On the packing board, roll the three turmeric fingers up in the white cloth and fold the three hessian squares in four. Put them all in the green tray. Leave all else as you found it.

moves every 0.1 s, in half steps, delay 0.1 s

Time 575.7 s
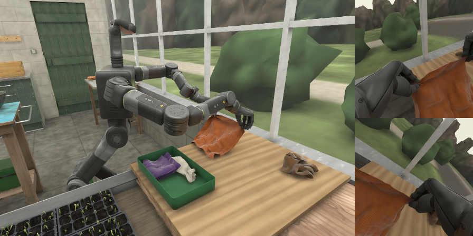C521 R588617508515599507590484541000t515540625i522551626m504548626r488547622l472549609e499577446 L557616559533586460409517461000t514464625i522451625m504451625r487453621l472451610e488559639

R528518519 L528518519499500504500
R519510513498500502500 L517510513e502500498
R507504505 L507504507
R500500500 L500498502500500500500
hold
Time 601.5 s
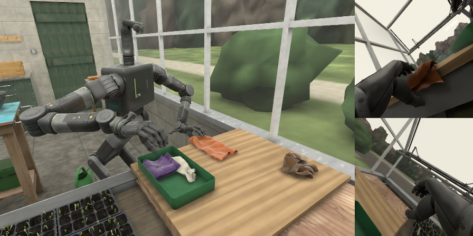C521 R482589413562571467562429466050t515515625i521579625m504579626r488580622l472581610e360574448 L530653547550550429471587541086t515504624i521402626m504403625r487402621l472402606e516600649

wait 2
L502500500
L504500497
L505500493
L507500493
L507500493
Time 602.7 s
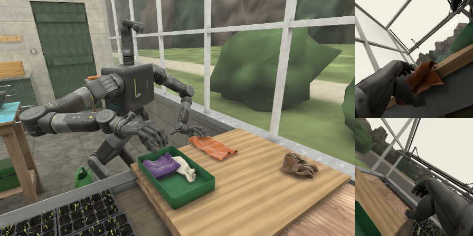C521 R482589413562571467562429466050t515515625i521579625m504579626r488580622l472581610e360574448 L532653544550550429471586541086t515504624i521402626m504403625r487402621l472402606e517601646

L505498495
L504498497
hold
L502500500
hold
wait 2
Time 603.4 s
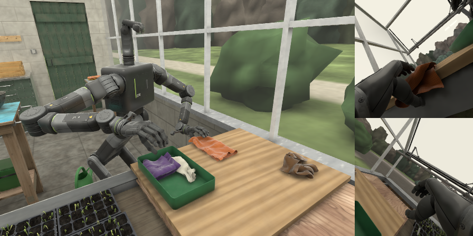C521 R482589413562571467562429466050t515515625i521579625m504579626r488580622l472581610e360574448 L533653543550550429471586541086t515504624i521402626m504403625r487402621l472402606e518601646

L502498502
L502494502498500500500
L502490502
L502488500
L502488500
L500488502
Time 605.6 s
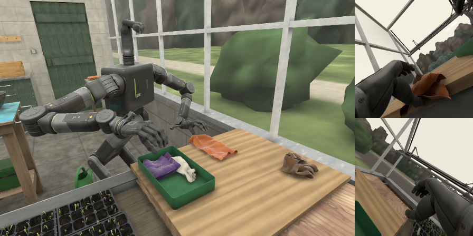C521 R482589413562571467562429466050t515515625i521579625m504579626r488580622l472581610e360574448 L533643544550550429471587540086t515504624i521402626m504403625r487402621l472402606e518597650

L501504504t500495500i500504500m500505500r500505500l500502501
Lm500505500r500505500l500500501
L500504502t500496500i500503500m500505500r500506500l500504502
L500504502t500496500i500503500m500505500r500505500
L499504504t500496500i500503500m500505500r500505500l500505502
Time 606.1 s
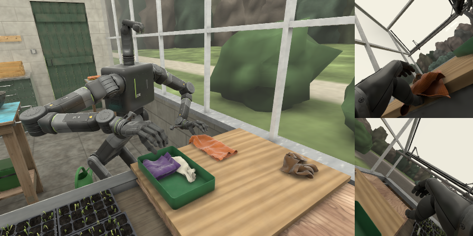C521 R482589413562571467562429466050t515515625i521579625m504579626r488580622l472581610e360574448 L533644544550550429471587540073t515497625i521408626m504411625r487411621l472406608e518597650

L499504504t500496500i500503500m500505500r500505500l500505502
L501504504t500496500i500503500m500505500r500505500l501505501
L500504502t500496500i500503500m500505500r500505500l501505500
L498504502t500496500i500503500m500505500r500505500l500504500
L498504502t500496500i500503500m500505500r500505500l500504500
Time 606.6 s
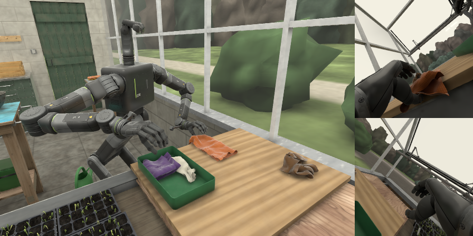C521 R482589413562571467562429466050t515515625i521579625m504579626r488580622l472581610e360574448 L532645545550550429471587540061t515491625i521413626m504418625r487418621l473415609e517598651

L501504504t500496500i500503500m500505500r500505500l500505500
L501504504t500496500i500503500m500505500r500505500l500505500
L501504504t500496500i500503500m500505500r500505500l500504500
L500504502t500496500i500504500m500505500r500505500l500505500
L500504502t500496500i500504500m500505500r500505500l500505500e505500495
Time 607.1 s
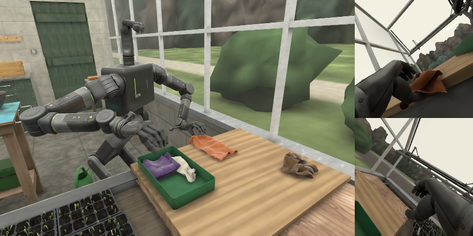C521 R482589413562571467562429466050t515515625i521579625m504579626r488580622l472581610e360574448 L531646546550550429471587540048t515486625i521418626m504427625r487426621l473422609e517598651

L498504502t500496500i500504500m500505500r500505500l500505500
L500504502t500496500i500505500m500505500r500505500l500505500
L499504504t500495500i500506500m500505500r500505500l500505500
L499504504t500495500i500506500m500505500r500505500l500505500
L501504504t500495500i500506500m500505500r500505500l500505500
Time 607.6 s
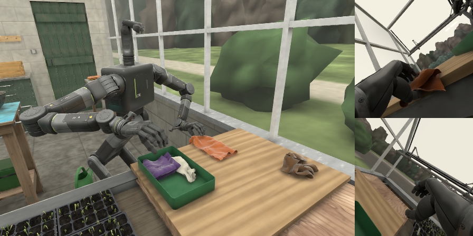C521 R482589413562571467562429466050t515515625i521579625m504579626r488580622l472581610e360574448 L531648546550550429471587540034t515479625i521426626m504435625r487434621l473430609e517598650

L500504502t500495500i500507500m500505500r500505500l500505500
L500504502t500495500i500507500m500505500r500505500l500505500
L500504502t500495500i500507500m500505500r500505500l500505500
L501504504t500494500i500507500m500505500r500505500l500505500
L499504504t500494500i500507500m500506500r500505500l500505500
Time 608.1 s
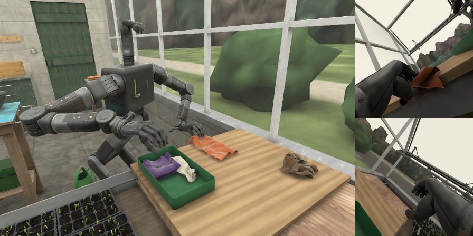C521 R482589413562571467562429466050t515515625i521579625m504579626r488580622l472581610e360574448 L531649547550550429471587540017t515471625i521437626m504442626r487442622l472438609e517599650

Lt500494500i500507500m500506500r500505500l500505500
L500504502t500494500i500507500m500506500r500505500l500505500
L500504502t500494499i500507499m500506499r500505500l500505500
L499504504t500494499i500508499m500506499r500505500l500506500
L499504504t500495500i500507499r500505500l500506500
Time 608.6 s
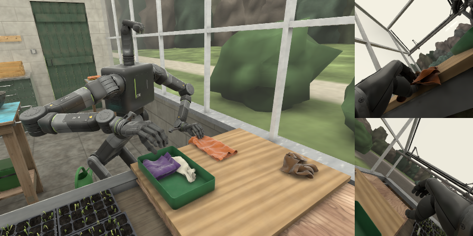C521 R482589413562571467562429466050t515515625i521579625m504579626r488580622l472581610e360574448 L530650547550550429471587540000t515463624i521447626m504451626r487450622l472447609e517599650

L501504504t500495500i500506499
Lt500494499
hold
Lt500490497i499506498m500504498
Lt501486496i498508497m500505498
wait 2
Lt501486495
Li500509496
hold
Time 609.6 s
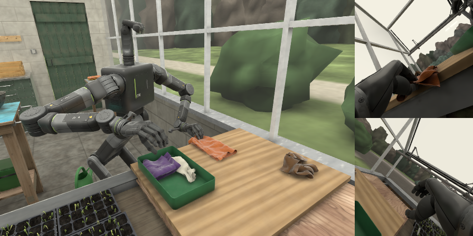C521 R482589413562571467562429466050t515515625i521579625m504579626r488580622l472581610e360574448 L530650548550550429471587540000t515462625i521449626m504452626r487453622l472451609e516599650

Li499509497
hold
L502492500505500503500
L504478499509500506500
L506462497516500511500
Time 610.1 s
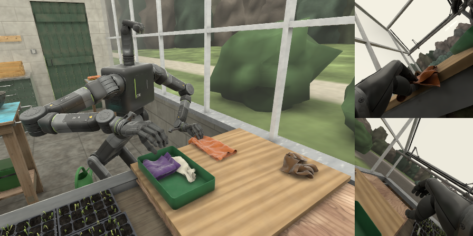C521 R482589413562571467562429466050t515515625i521579625m504579626r488580622l472581610e360574448 L530649548549552430470585542000t514462625i521449626m504452626r487453622l472451609e517597652

L506448497523502516500
L503440495526502517500
L505438495526502517500e514440522
L505438495526504517500e517438515
L505438495526504517500
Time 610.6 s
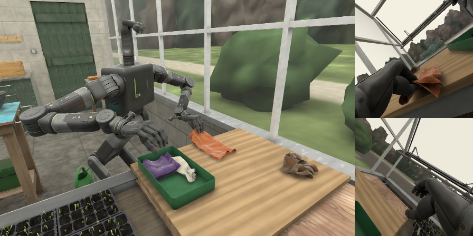C521 R482589413562571467562429466050t515515625i521579625m504579626r488580622l472581610e360574448 L531635547539573443459569560000t514462625i521449626m504452626r487453622l472451609e520582659

L504440497526502519500
L502438500526500519500
L500434502526500517500
L500436502526500517500e524428487
L500436502528500519500
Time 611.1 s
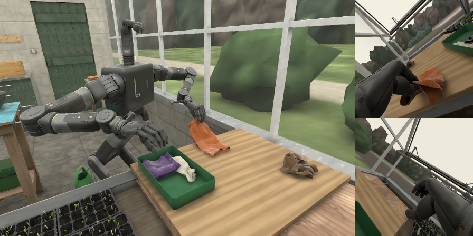C521 R482589413562571467562429466050t515515625i521579625m504579626r488580622l472581610e360574448 L530619547525589462451545574000t514462625i521449626m504452626r487453622l472451609e525565658

L502436502528500519500
L500436502528500519500
L499436504526500517500
L496438509523500516500
L494446513519500515500
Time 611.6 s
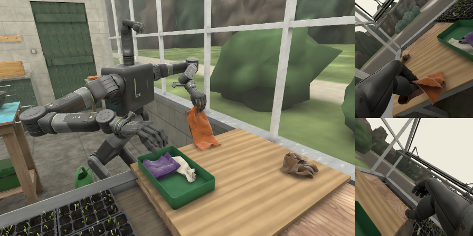C521 R482589413562571467562429466050t515515625i521579625m504579626r488580622l472581610e360574448 L529601549510598486446517582000t514462625i521449626m504452626r487453622l472451609e529547653

L493450516516500511500
L489454518514500511500
L490460520514500511500e492466500
L490472520514500509500e493472497
L492498514509500506500e498488498
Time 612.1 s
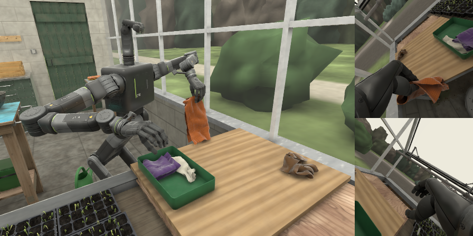C521 R482589413562571467562429466050t515515625i521579625m504579626r488580622l472581610e360574448 L526589554499600501445499584000t514462625i521449626m504452626r487453622l472451609e527537652

L497526507
L501540504
L502542502
L502534500
L500524500500500498500
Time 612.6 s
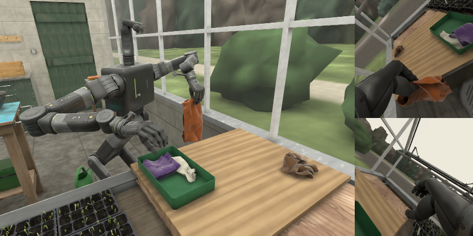C521 R482589413562571467562429466050t515515625i521579625m504579626r488580622l472581610e360574448 L525597555497600503445496583000t514462625i521449626m504452626r487453622l472451609e528541652

L500512502
L502504502
hold
hold
hold
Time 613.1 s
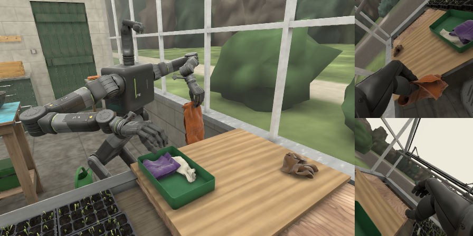C521 R482589413562571467562429466050t515515625i521579625m504579626r488580622l472581610e360574448 L525599555498600503445496583000t514462625i521449626m504452626r487453622l472451609e529542652

hold
hold
hold
hold
hold
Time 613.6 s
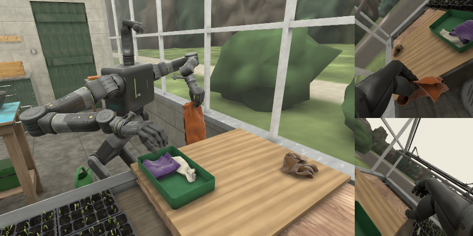C521 R482589413562571467562429466050t515515625i521579625m504579626r488580622l472581610e360574448 L525599555498600503445496583000t514462625i521449626m504452626r487453622l472451609e529542652

hold
hold
hold
hold
hold
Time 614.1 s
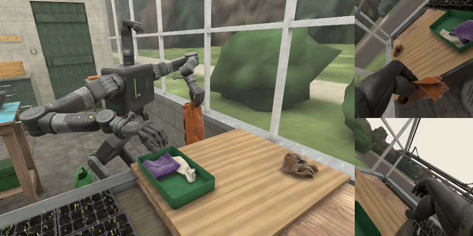C521 R482589413562571467562429466050t515515625i521579625m504579626r488580622l472581610e360574448 L525599555498600503445496583000t514462625i521449626m504452626r487453622l472451609e529542652

hold
hold
hold
hold
hold
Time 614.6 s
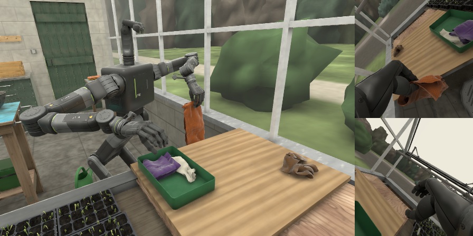C521 R482589413562571467562429466050t515515625i521579625m504579626r488580622l472581610e360574448 L525599555498600503445496583000t514462625i521449626m504452626r487453622l472451609e529542652

hold
hold
hold
hold
hold
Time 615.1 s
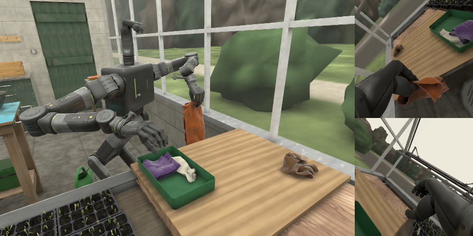C521 R482589413562571467562429466050t515515625i521579625m504579626r488580622l472581610e360574448 L525599555498600503445496583000t514462625i521449626m504452626r487453622l472451609e529542652

hold
hold
hold
L507500493498500500500
L513502481
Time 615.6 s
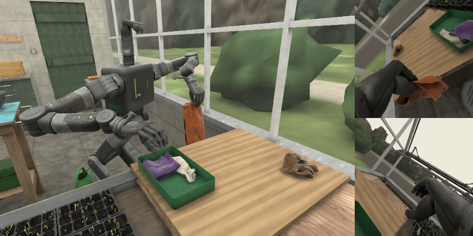C521 R482589413562571467562429466050t515515625i521579625m504579626r488580622l472581610e360574448 L525599555498600503445496583000t514462625i521449626m504452626r487453622l472451609e529542651

L519502470498500498500
L524502465495500497500
L525504460495500497500
L525504460496500499500
L525504462496500499500e514496469
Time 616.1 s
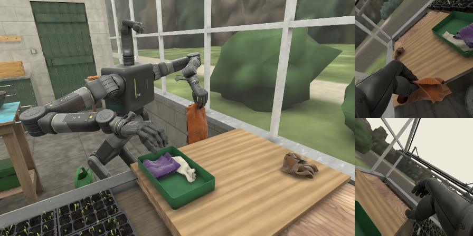C521 R482589413562571467562429466050t515515625i521579625m504579626r488580622l472581610e360574448 L531600546500600500445500584000t514462625i521449626m504452626r487453622l472451609e534542643

L525504462495500497500e513498465
L525506462495500497500e513504465
L525510462495500497500e513508465
L523514463e513506465
L523514463496500499500e511510463
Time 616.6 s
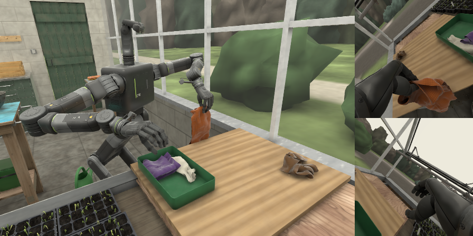C521 R482589413562571467562429466050t515515625i521579625m504579626r488580622l472581610e360574448 L538603535502600497445504584000t514462625i521449626m504452626r487453622l472451609e537543633

L524516465e510508467
L524516465498500498500
L524518465498500498500
L522522467498500498500
L522524467
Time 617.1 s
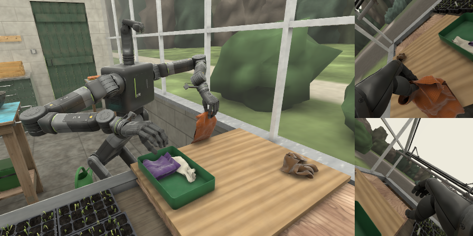C521 R482589412562571467562429466050t515515625i521579625m504579626r488580622l472581610e360574448 L544608524503600495445506584000t514462625i521449626m504452626r487453622l472451609e540546624

L521526470498498498500
L519528470
L519530472498500498500
L519532472
L519530472498500498500
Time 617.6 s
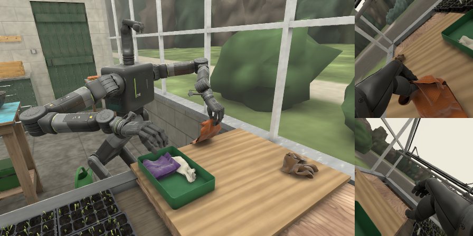C521 R482589412562571467562429466050t515515625i521579625m504579626r488580622l472581610e360574448 L549616516504600494445508583000t514462625i521449626m504452626r487453622l472451609e542551615

L517530472
L517532472e502516469
L517534474e501516471
L516532477e500518469
L513522481
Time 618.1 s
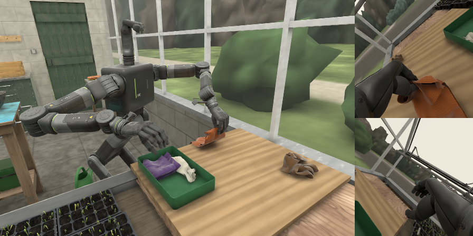C521 R483589412562571467562429466050t515515625i521579625m504579626r488580622l472581610e360574448 L554625508504600493445508583000t514462625i521449626m504452626r487453622l472451609e542556607

L508516488
L503504495
hold
hold
hold
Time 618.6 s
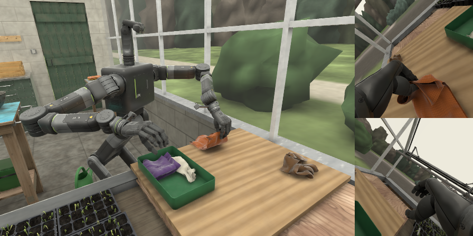C521 R483589413562571467562429466050t515515625i521579625m504579626r488580622l472581610e360574448 L556628505505600493445509583000t514462625i521449626m504452626r487453622l472451609e542558605

hold
hold
L499498504
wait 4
L496496509498500498500
L489494518495500497500
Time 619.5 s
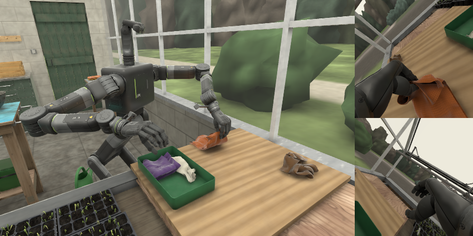C521 R483589412562571467562429466050t515515625i521579625m504579626r488580622l472581610e360574448 L555628505505600493445509583000t514462625i521449626m504452626r487453622l472451609e542558606

L483490530491500496500
L481488536489500494500
L477490541489500494500
L477494541491502494500
L479498539486502491500
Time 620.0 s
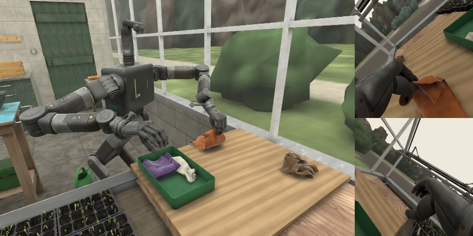C521 R483589413562571467562429466050t515515625i521579625m504579626r488580622l472581610e360574448 L550626514510598484446519582000t514462625i521449626m504452626r487453622l472451609e541562619

L479500537481500487500
L479504537479500488500
L479506539479500488500e478540555
L477508541479500488500
L479508539479500486500
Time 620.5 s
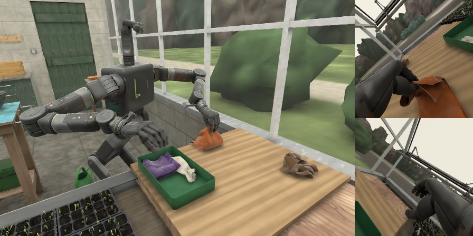C521 R483589413562571467562429466050t515515625i521579625m504579626r488580622l472581610e360574448 L545626523521592467450539577000t514462625i521449626m504452626r487453622l472451609e536573635

L479512539479500486500
L479514537477500486500
L481518536479500488500
L483520536481500487500
L482524534481500487500
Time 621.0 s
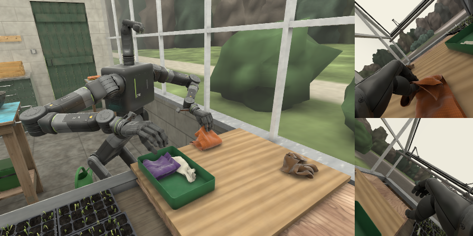C521 R482589413562571467562429466050t515515625i521579625m504579626r488580622l472581610e360574448 L539630533532581451455559567000t514462625i521449626m504452626r487453622l472451609e525586650

L482528532481500487500e463530532
L484528532481500487500
L484528532482500489500
L482530532482500489500
L483528530484500489500
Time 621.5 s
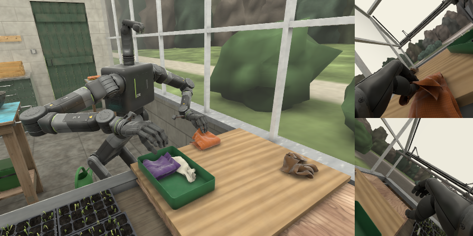C521 R482589413562571467562429466050t515515625i521579625m504579626r488580622l472581610e360574448 L534637541540567438463574556000t514462625i521449626m504452626r487453622l472451609e515593657

L488522523488500490500
L493514516491500494500
L497506507
hold
hold
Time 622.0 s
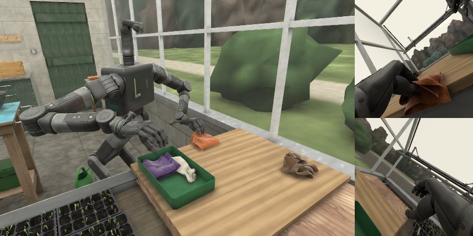C521 R482589413562571467562429466050t515515625i521579625m504579626r488580622l472581610e360574448 L531641545544559432468581549000t514462625i521449626m504452626r487453622l472451609e512596658

hold
hold
L504500499
L504500497
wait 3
L501506504498500498500
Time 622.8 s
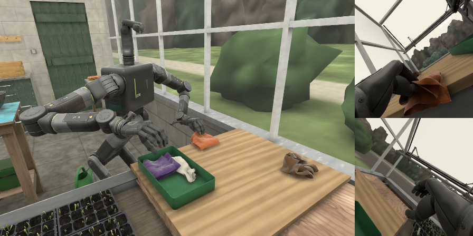C521 R482589413562571467562429466050t515515625i521579625m504579626r488580622l472581610e360574448 L531641545544559432468581549000t514462625i521449626m504452626r487453622l472451609e513596658

L498512509493500497500
L498518509493500495500
L499518504495500497500
L500518502495500497500
L502516500
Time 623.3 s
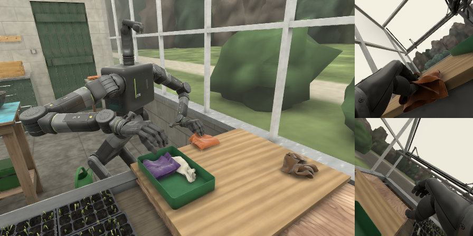C521 R482589413562571467562429466050t515515625i521579625m504579626r488580622l472581610e360574448 L531645546546554430470584545000t514462625i521449626m504452626r487453622l472451609e511599657

L502510500
hold
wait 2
L502498500t501489497i500506498m501502498r500497500l500498500
L504496499t501499499i500496501m500491500r500493500l499491501
L504496499t501511500i500485501m500485500r500483501l499480501
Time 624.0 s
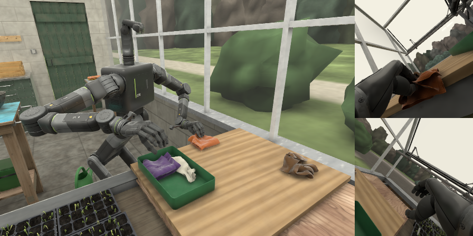C521 R482589413562571467562429466050t515515625i521579625m504579626r488580622l472581610e360574448 L531646546546553429471585544000t515462625i521449626m504451626r487452622l472450609e511599656

L504496499t500516500i500481501m500483500r500481500l500479500
L504496497t500515500m500489499l501487499
L504496497t500507499i500491498m500491499r500491499l501493499
L502496498r500495500
L502494500
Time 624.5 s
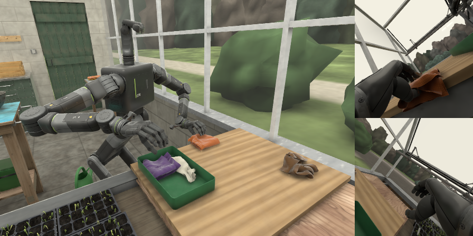C521 R482589413562571467562429466050t515515625i521579625m504579626r488580622l472581610e360574448 L531645545546553429471585544032t515477624i521430626m504431625r487430621l472427609e511599656

L504496499
L504496499
L504496497
L504496497
hold
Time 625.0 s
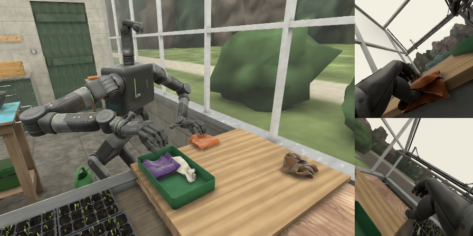C521 R482589413562571467562429466050t515515625i521579625m504579626r488580622l472581610e360574448 L532644545546553429471585544034t515477624i521428625m504429625r487429622l472426609e512599656

hold
hold
L499500506
L496500511
L493502516
L490502520498500498500
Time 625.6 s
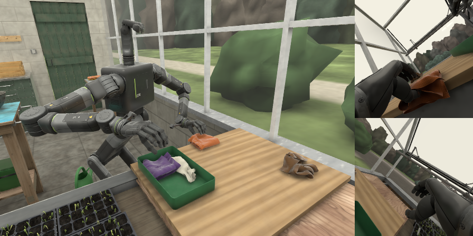C521 R482589413562571467562429466050t515515625i521579625m504579626r488580622l472581610e360574448 L531644546546553429471585544034t515477624i521428625m504429625r487429622l472426609e511598657

L488504523
L490504522
L490504520
L490506520
L490506520
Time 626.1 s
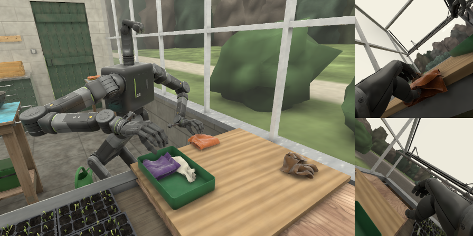C521 R482589413562571467562429466050t515515625i521579625m504579626r488580622l472581610e360574448 L527645552547552429471585544034t515477624i521428625m504429625r487429622l472426609e509597661

L490506520
L493506516
L498504509
L501502504
hold
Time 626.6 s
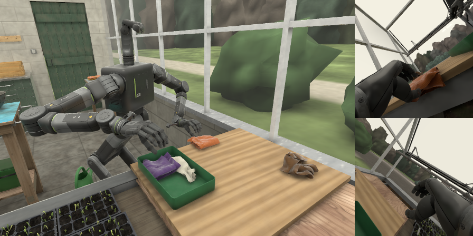C521 R482589413562571467562429466050t515515625i521579625m504579626r488580622l472581610e360574448 L525646556547552429472585544034t515477624i521428625m504429625r487429622l472426609e508596662

hold
Lt500502500i500499500m500498500r500498500l501498500
L504500499t500508500i500493500m500492500r500492500l501493500
L504500497t500513500i500488500m500487500r500488500l500488500
L506500497t500516500i500484500m500484500r500486500l500488500
L506500497t500517500i500483500m500483500r500483500l500488498
